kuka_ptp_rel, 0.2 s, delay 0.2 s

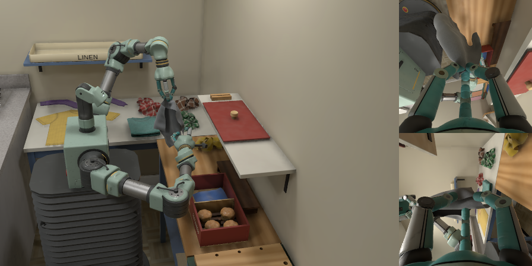R joints 89 43 -89 120 -36 6 -28, 456 54 245, 15 99 -4, -50 4 -87, 35, tips 0 -25 147, 22 13 146, -21 13 146. L joints 155 33 -115 93 -69 106 42, 395 133 400, 14 -24 -96, 93 37 4, 1, tips 0 9 147, 7 -5 148, -8 -4 148. Torso joints 209. Base. Camera 127 -1540 1156, 22 85 -49, 97 -22 4

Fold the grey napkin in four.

R: PTP_REL {A1 -0.20, A2 -0.55, A3 0.19, A4 -0.75, A5 -0.09, A6 0.28, A7 -0.15}
R: GRIP(34.9)
L: GRIP(27.8)
